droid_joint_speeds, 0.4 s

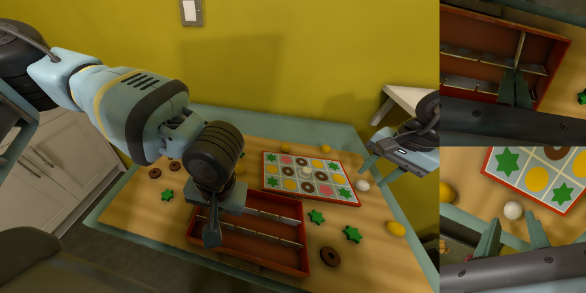R joints 132 49 -97 91 -84 90 -94, 566 -305 65, 0 0 -100, 71 71 0, 37. L joints 142 25 -106 127 99 -74 98, 367 70 43, 1 0 -100, -1 100 0, 1. Torso joints 324. Base. Head 15 44. Camera 220 22 409, 70 19 -69, 27 -96 0

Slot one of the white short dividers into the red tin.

[0.00, 0.00, 0.00, -0.01, 0.00, 0.00, 0.00, 0.67, -0.03, -0.01, -0.02, 0.00, -0.04, 0.02, 0.01, 1.00, -0.001, 0.000, 0.000, 0.000, 0.00, 0.00]
